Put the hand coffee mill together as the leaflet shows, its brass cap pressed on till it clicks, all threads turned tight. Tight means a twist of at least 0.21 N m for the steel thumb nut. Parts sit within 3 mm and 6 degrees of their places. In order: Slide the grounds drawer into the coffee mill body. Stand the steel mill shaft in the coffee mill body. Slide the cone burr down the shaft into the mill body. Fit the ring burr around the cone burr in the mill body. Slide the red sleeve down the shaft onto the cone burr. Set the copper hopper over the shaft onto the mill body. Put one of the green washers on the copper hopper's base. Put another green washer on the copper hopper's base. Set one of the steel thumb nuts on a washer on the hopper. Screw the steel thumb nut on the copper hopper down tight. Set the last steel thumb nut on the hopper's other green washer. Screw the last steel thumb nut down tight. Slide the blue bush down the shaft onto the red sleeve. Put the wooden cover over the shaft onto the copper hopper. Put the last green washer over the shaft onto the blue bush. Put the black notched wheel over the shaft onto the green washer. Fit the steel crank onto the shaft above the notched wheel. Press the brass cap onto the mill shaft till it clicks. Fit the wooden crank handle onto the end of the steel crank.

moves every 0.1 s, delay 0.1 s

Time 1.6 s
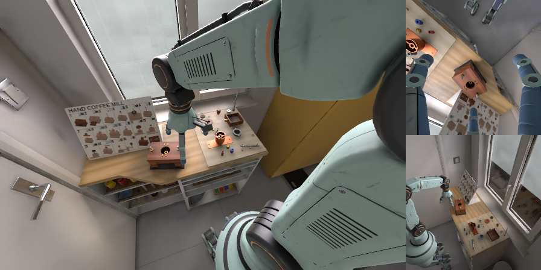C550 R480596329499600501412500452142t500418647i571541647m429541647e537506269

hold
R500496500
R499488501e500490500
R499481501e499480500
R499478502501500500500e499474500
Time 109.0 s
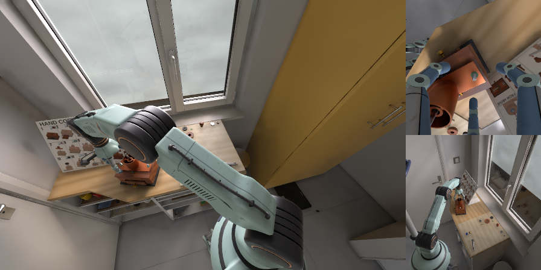C550 R391647336501600496456504590122t500431649i560535649m440535649e465557303

hold
hold
hold
R500486500t500506500i495497500m505497500
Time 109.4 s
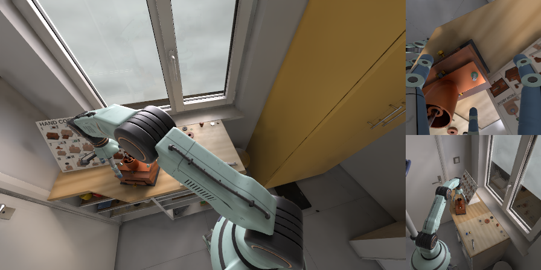C550 R391647336501600496456504590142t500418647i571541647m430540647e465557303

R501472501t500513500i489494500m510494500
R506460505t500512500m510495500
R513455510t500509499i491495499m509495499
R523459518t500506500i491495500m509495500
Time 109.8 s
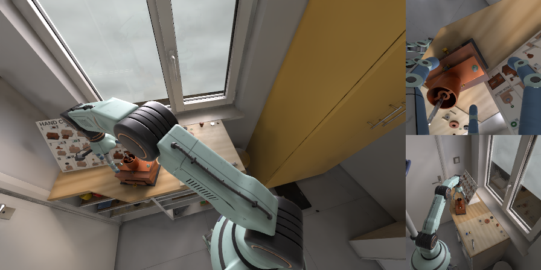C550 R393634338501600496456504590123t500431647i561535647m440535647e469550303

R532467525t500505500i490494500m509494500
R538478529500499499500t500505500i490494500m510494500
R541487532t500507500i490494500m510494500
R542495533t500508500i490494500m510495500
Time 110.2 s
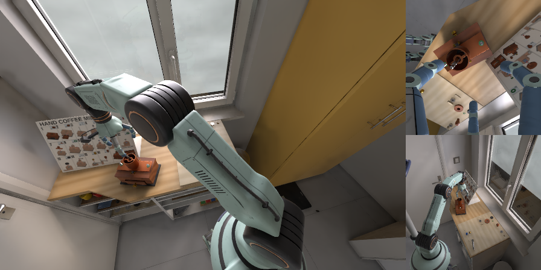C550 R407621349501600497455504589100t500438647i549528647m452528647e480540307

R543500534500500500500t500508500i490494500m510494500
R542504533501499500500t500508500i490494500m510494500
R542507533t500508500i489494500m510494500
R542510533t500508500i489494500m511494500
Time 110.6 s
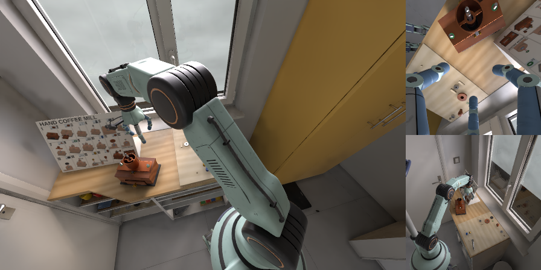C550 R426622364501600497454503589075t500448647i537521647m464521647e490535312

R542513533t500511500i490494500m510495500
R542514533t500512500i495497500m505497500
R541515532501499500500t500512500i497498500m503498500
R540516531t500506500
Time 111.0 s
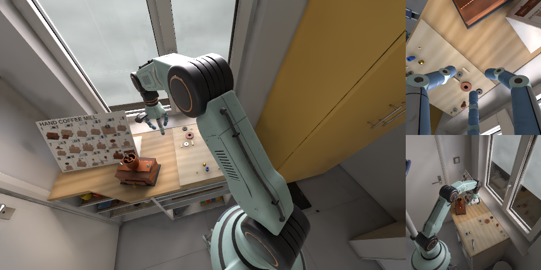C550 R445627379501600497454503589050t500462647i527515647m474515647e498535318

R540517532t500503499i493496498m507496498
R541518532t500505500i499500500m501500500
R540519532501500500500t500505499i495497498m504497498
R539519531501499500500t500503500i502501500m497501500
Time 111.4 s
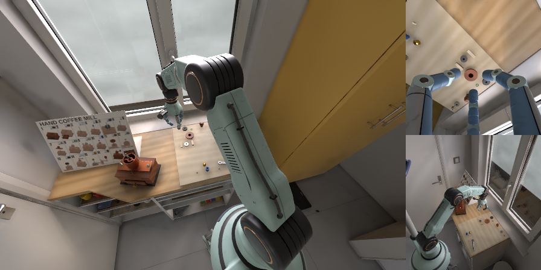C550 R463635393501600498453502588040t500469646i523513646m477513646e504539327

R539520531t500501500
R540521531i503502501m497502501
R540521531501500500500
R540522532
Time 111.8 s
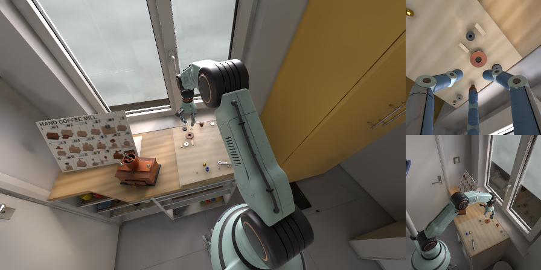C550 R480644406501600498453502588041t500471646i524514646m475514646e511546336

R539522531501499500500
R539523531
R539523531
R538524530501500500500
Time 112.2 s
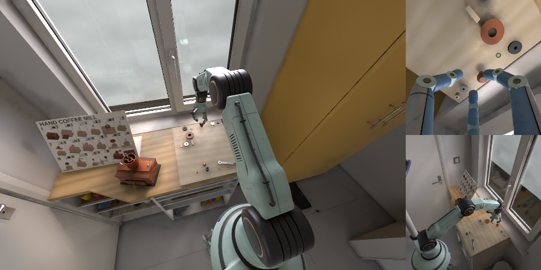C550 R498654420500600499452501588042t500471646i525514646m475514646e519558345

R536523529
R531520524501499500500
R522515517
R511508509
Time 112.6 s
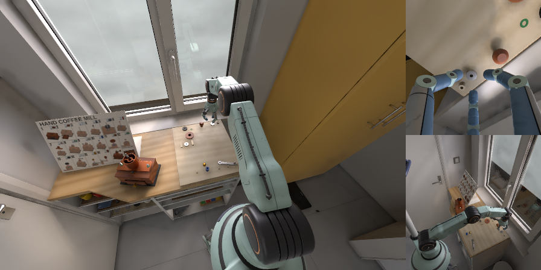C550 R512663431500600499451501587042t500471646i525514646m475514646e525571352

R503503503501500500500
hold
hold
R500508500
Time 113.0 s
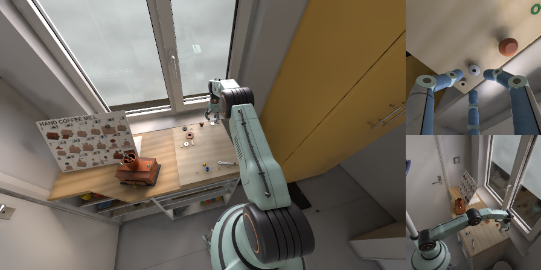C550 R514665433500600500451500587042t500471646i525514646m475514646e526572353

R499517500
R499521500
R499521500
R499517499
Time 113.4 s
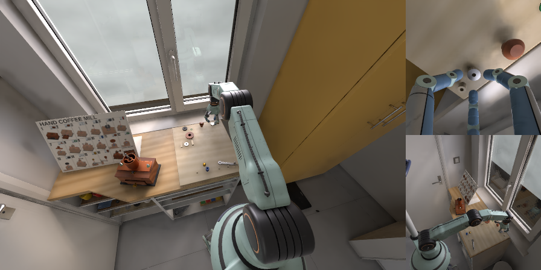C550 R514672433500600500451500587042t500471646i525514646m475514646e525577354

R499512500
R500506500
hold
R500500500
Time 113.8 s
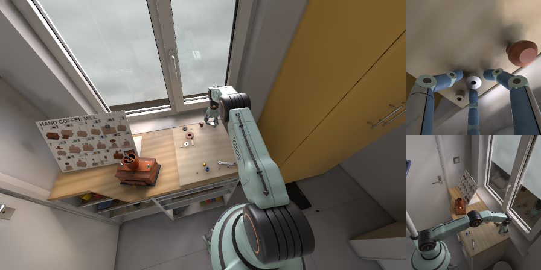C550 R514676433500600500451500587042t500471646i525514646m475514646e525579354

hold
Rt500504500i496498500m504498500
hold
Rt500504500i496498500m504498500
Rt500504500i496497500m504498500
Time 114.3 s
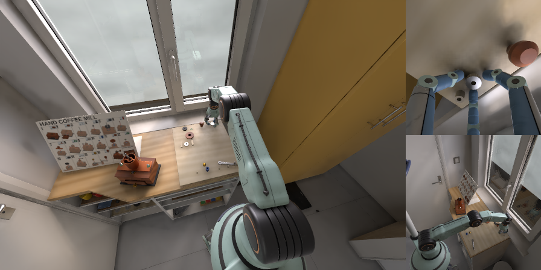C550 R514676433500600500451500587035t500474646i522513646m478513647e525579354

Rt500504500i496497500m504498500
Rt500504500i496497500m504497500
Rt500504500i496498500m504497500
Rt500504500i499500500m504497500
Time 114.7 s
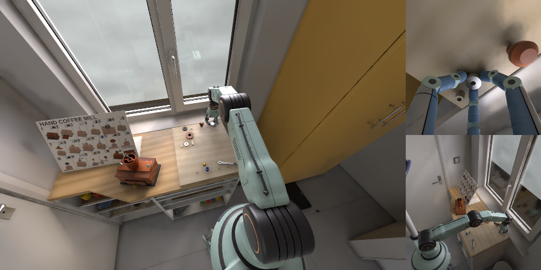C550 R514676433500600500451500587026t500479646i518510647m482510647e525579354

Rt500501500i498499500m501500500
Rt500506497i491495495m508495495
Rt500511495i484491492m514492492
Rt500511495i485491492m514492492
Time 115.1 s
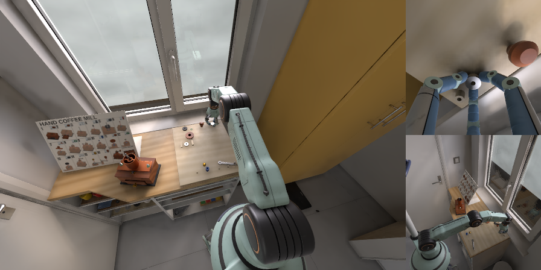C550 R514676433500600500451500587022t500481646i516509646m484509646e525579354

hold
Ri486493493
hold
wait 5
R498488497500499500500
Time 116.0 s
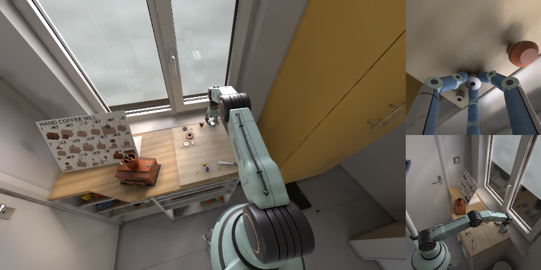C550 R514676433500600500451500587021t500481646i516509646m484509646e525579354

R494475493500497500500
R484468483500493500500t500511495m515492492
R475470472500490500500t500510495m514493493
R470473466500487500500t500511495m515492492
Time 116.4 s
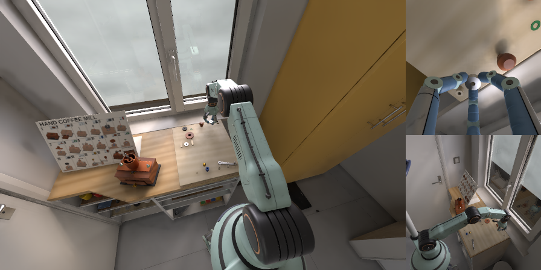C550 R507664426500600500443500582021t500481646i516509646m484509646e522564349

R467478463499485500500t500512494i483491491m517491491
R466482463499485500500t500514493i481490489m519489489
R466484463499485500500
R466486461499485500500
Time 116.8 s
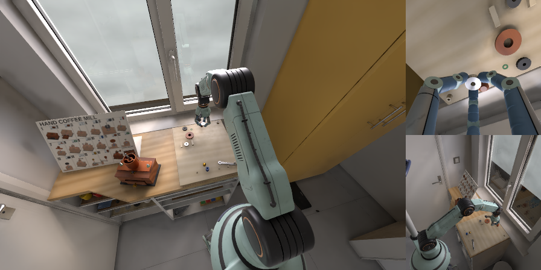C550 R492656410500600500426500567021t500482646i516509646m484509646e515548339

R465488461499485500500
R466489462499485500500
R466489462500485500500
R465490462500485500500
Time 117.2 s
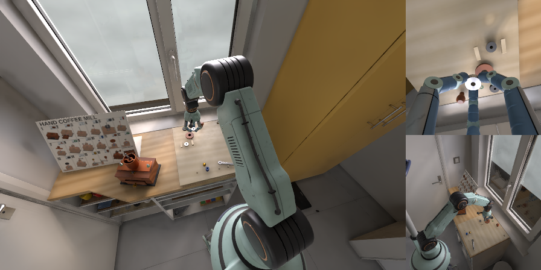C550 R477651393500600501413500549021t500482646i516509646m484509646e508538328

R464491460499484500500t500512495i484491491m517490491
R465492461499484500500t500510496i485493493m515491492
R465492461499484500500t500509496i486493493m514492493
R465493461499485500500t500511495i484492492m516491491
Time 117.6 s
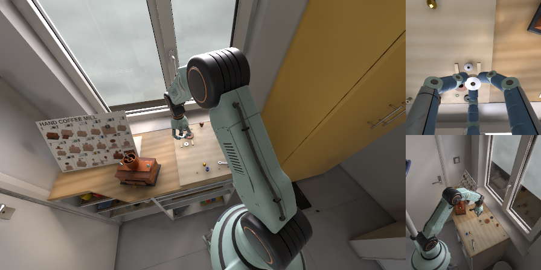C550 R462647375501600501403500526021t500481646i516509646m484509646e502533318

R464493460499485500500t500510495i486493493m514492492
R465493462499484501500t500511495m515492492
R465494461499484501500t500512494i484492491m517491490
R464495461500485500500t500511495i486493492m515492492
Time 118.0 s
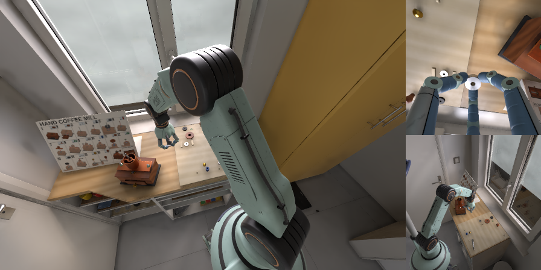C550 R446644358500600500400500503021t500481646i516509646m484509646e496530310

R464495460500485500500t500510496i487493493m514492493
R465495462499484500500
R466495463499485500500
R473497470499488500500t500511495i485493493m515492492
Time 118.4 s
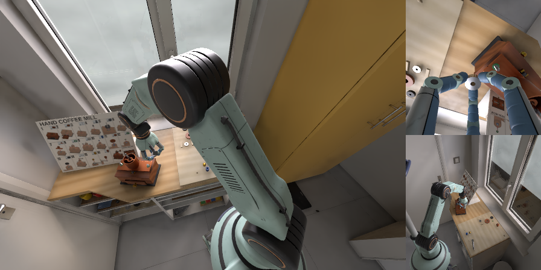C550 R430642341501600501402501479021t500481646i516509646m484509646e489529302

R481498479499491501500t500510495i486494493m514492492
R490499489
hold
hold
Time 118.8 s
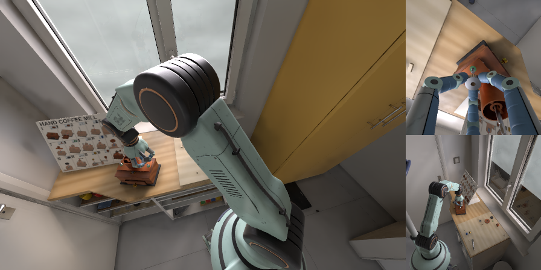C550 R425642335500600500404500472021t500481646i516509646m483509646e487530299

hold
R503506498
R505512496
R503512498
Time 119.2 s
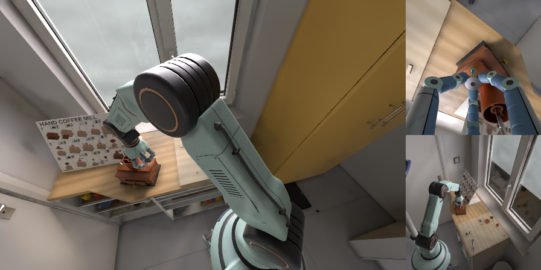C550 R426644334500600500404500472021t500481646i516509646m483509646e487530300

R500507501
R498504502
R498503501
R499502501i487492493m515493492
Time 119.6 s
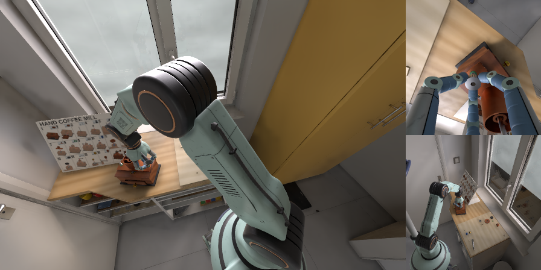C550 R426647334500600500404500472021t500481646i516509646m483509646e485531300

R500501500501499500500
R501503500
R501506500500500500500
R500507500
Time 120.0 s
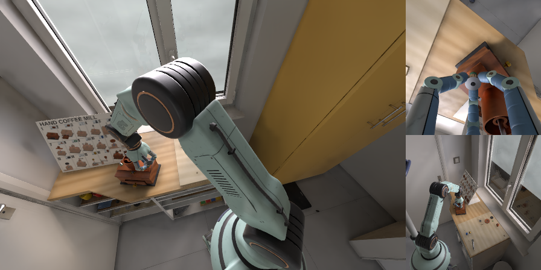C550 R426648335500600501404500471021t500481646i516509646m484510646e485532301

R500506500
hold
R500501500
Rt500509496i486494493m514491493
hold
Rt500507497i489495495m510494495
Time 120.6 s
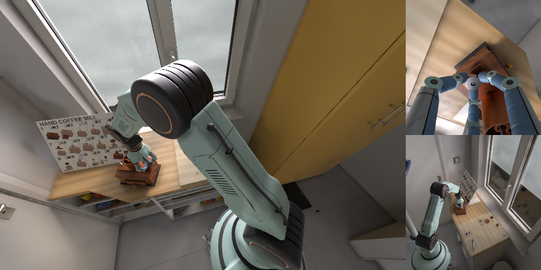C550 R426650334500600500404500471023t500480646i517509646m483510646e484533301

Rt500502499i496498498m504498498
Rt500499500i501500500m499501500
Rt500497500i503501500m498502500
Rt500496500i504502500m497502500
hold
Ri503502500m497501500
Rt500498500
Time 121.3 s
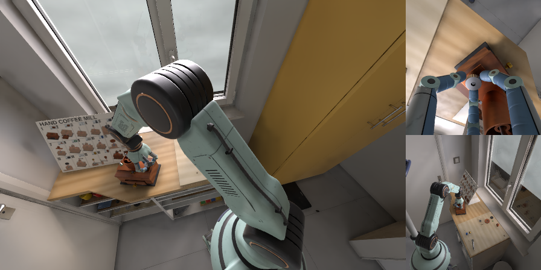C550 R426650335500600500404500471031t500476646i521511646m480512646e484533301

Rm498501500
Rt500498500i501501500
Rt500499501
Rm499500500
hold
R500500502
R497499509
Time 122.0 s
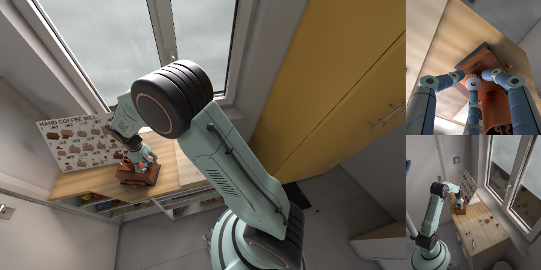C550 R426650335500600501404500471036t500474647i523513646m478513646e484533301

R495499516
R495500517
R496500515i496498499
R499500517i493496498
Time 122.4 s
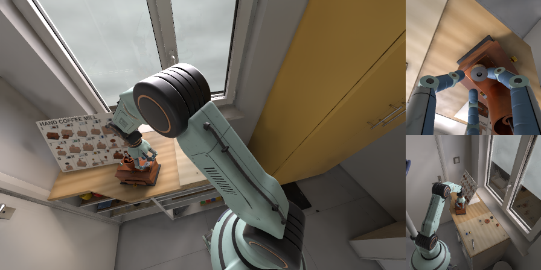C550 R424650341500600500404500471041t500474647i528518648m478513646e483536304

R504500518500500500500i491494498
R512500514i492492498
R519500509i494492498
R521500498
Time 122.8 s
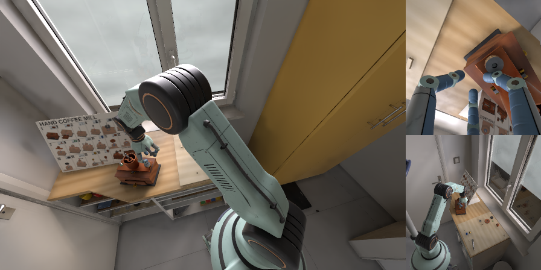C550 R428650347500600500404500472033t500474647i518513646m478513646e485536307

R517500488i501495500
R507500483i503500501
R498500482i504503501
R493500486
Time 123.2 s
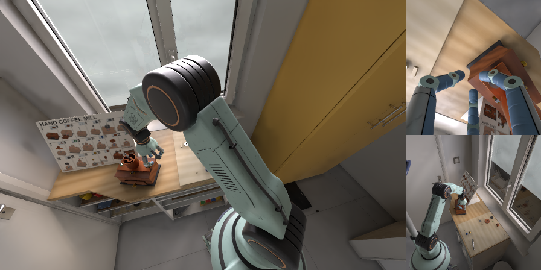C550 R432650341500600500404500471032t500474647i519507645m478513646e487532304

R490500489i504506502
R488500493i504507502
R486500497i504508502
R486500502i502508501
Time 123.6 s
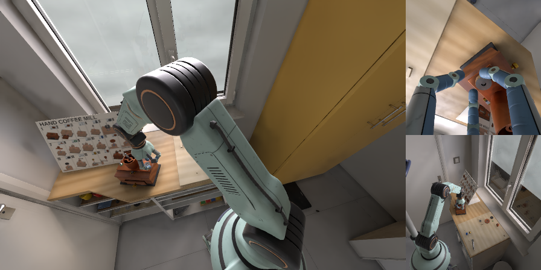C550 R427650337501600500404501471038t500474647i527509647m478513646e485533302

R488501507i498506500
R491501511i494505499
R495500514i491504499
R499500516i489501498
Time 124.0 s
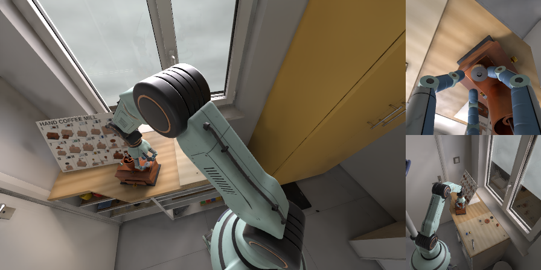C550 R424650341500600500404500471042t500474647i529519648m478513646e483536304

R504500518i489497498
R511500515i492496498
R517500509i495497499
R519500498i499496500
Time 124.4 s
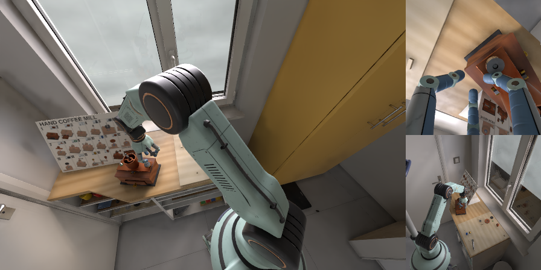C550 R428650347500600500404500471035t500474647i516518646m478513646e485535307

R516500488i502495500
R507501483i504496501
R498501482i506500502
R492500485i507502502
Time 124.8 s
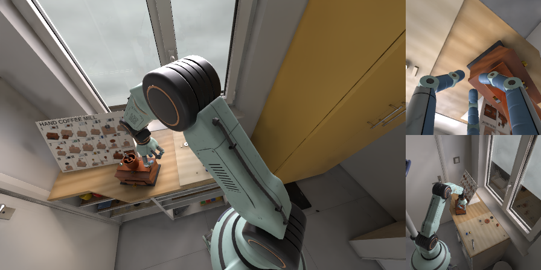C550 R432650341500600500404500471030t500474647i516508644m478513646e487532304

R489501489i509505503
R487501493i509507503
R486500496i507508503
R486500502i504508502
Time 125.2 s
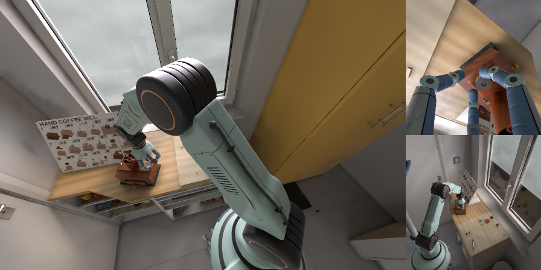C550 R427650337501600500404501471038t500474647i528509647m478513646e485533302

R488500507i500506500
R492500511i495505499
R495500513i492503499
R499500516i489501498
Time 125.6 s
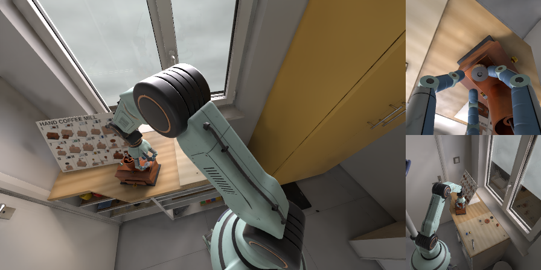C550 R424650341500600500404500471043t500474647i531519648m478513646e483536304

R504500517i489497498
R511500514i492496498
R517500509i494496498
R519500498i497496499
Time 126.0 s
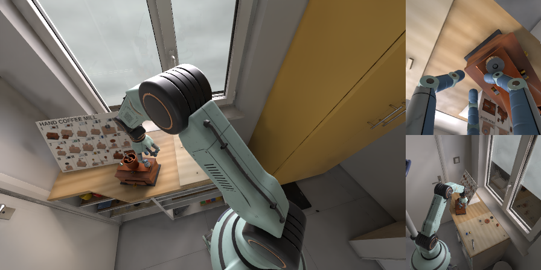C550 R428650347500600500404500471035t500474647i517519646m478513646e485536307

R517501488
R508501483i503497501
R499501482i507498502
R493501484i510500503
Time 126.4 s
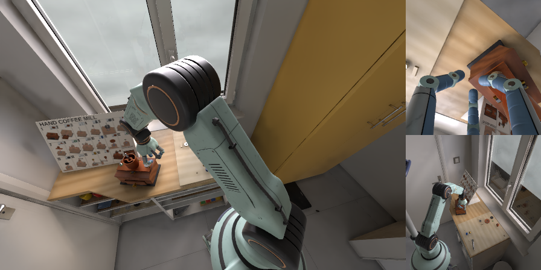C550 R432650341500600500404500471029t500474647i513509643m478513646e487532304

R489501487i512503504
R486501492i512507504
R485501496i511508504
R486500502i507507502
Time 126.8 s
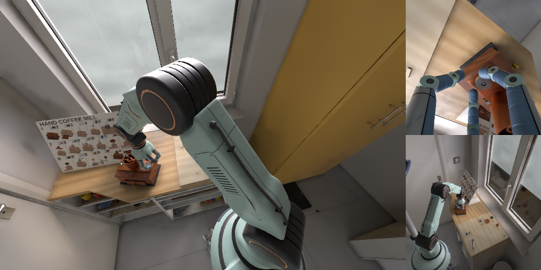C550 R427650337501600500404501471038t500474647i528508647m478513646e485533303

R488500507i501506501
R492500510i497504500
R496500513i494502500
R499501516i490501499
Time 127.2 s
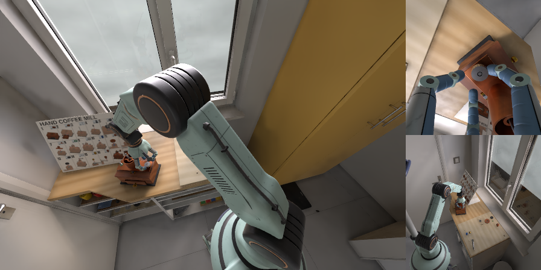C550 R424650341500600500404500471044t500474647i534517649m478513646e483536305

R503501517i487498498
R511501515i486494497
R518500510i488492496
R520500499i492490497
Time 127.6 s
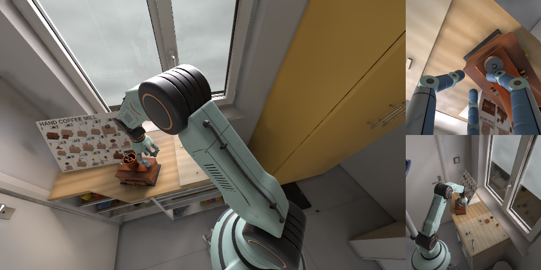C550 R428650347500600500404500472036t500474647i518519646m478513646e485536307

R518500488i498491498
R509500483i501497500
R498500482i505499501
R493500485i507502503
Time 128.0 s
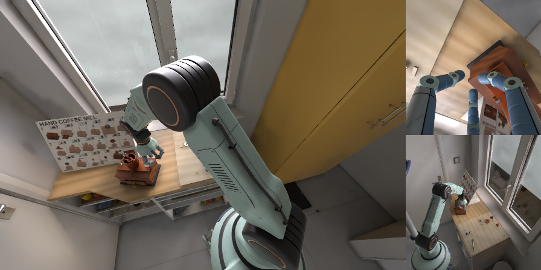C550 R432650341500600500404500471029t500474647i514508643m478513646e487532304

R490501489i509505504
R487501493i509509504
R486501495i509509503
R489500493i504512502
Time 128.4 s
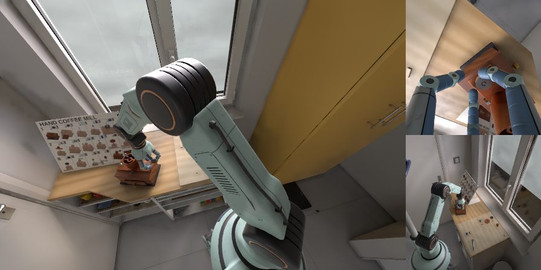C550 R427650337501600500404501471037t500474647i527508647m478513646e485533302

R493500491i499510501
R498500493i497503500
Ri496498499
Ri497496499
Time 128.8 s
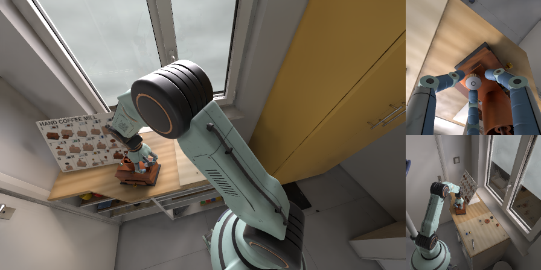C550 R426650335500600500404500471038t500474647i525516647m478513646e484533301

Ri498497499
R499500502
R496500509
R494500516
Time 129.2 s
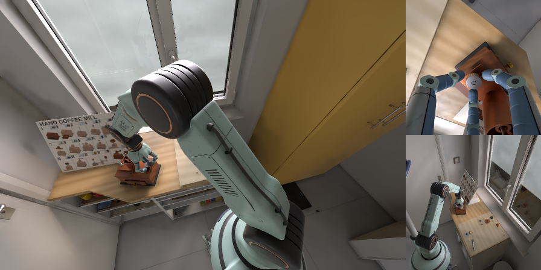C550 R425650336500600500404500471036t500474647i523513647m478513646e484534302

R494501517
R496501516i495499499
R500501517i493497499
R505500517i492494498
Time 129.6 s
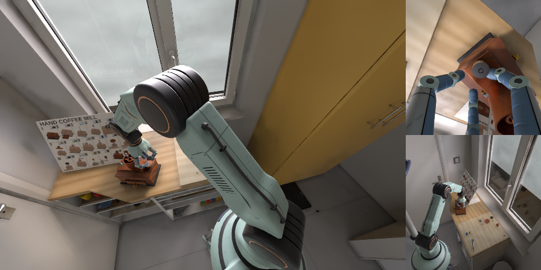C550 R424650343500600500404500471040t500474647i526518648m478513646e483537305

R512500514i493493498
R518500509i496493498
R520500498i499494499
R517500488i501496500
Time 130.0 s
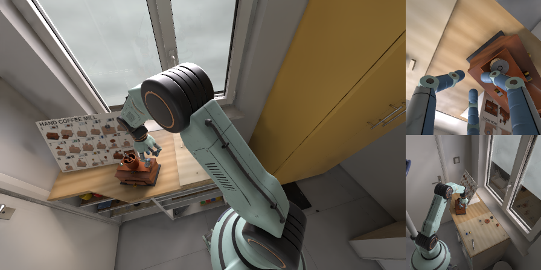C550 R430650346500600500404500471032t500474647i517511645m478513646e486535306

R508501483i503498501
R498500483i504502501
R493500486i503504501
R491500489i503506502
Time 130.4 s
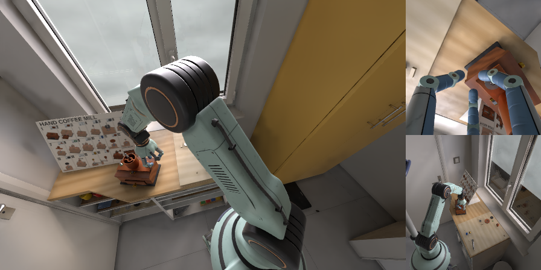C550 R431650340500600500404500471033t500474647i520507645m478513646e487532303

R488500493i504507502
R486500497i503508502
R486501502i501508501
R487501507i498507500
